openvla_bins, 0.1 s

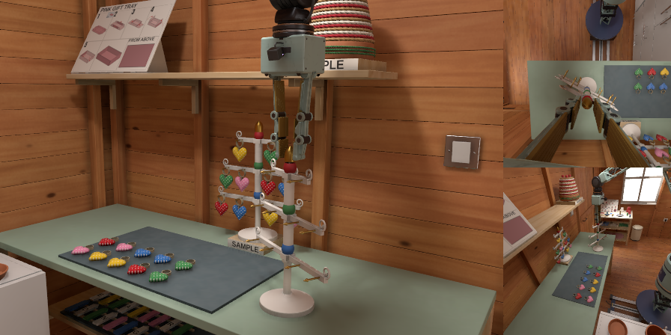R 87 -44 1029, -1 98 17, -73 -13 67, 35. Base. Camera 510, 1 -98 -17

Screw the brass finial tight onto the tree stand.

128 128 128 128 97 123 50 128 128 128
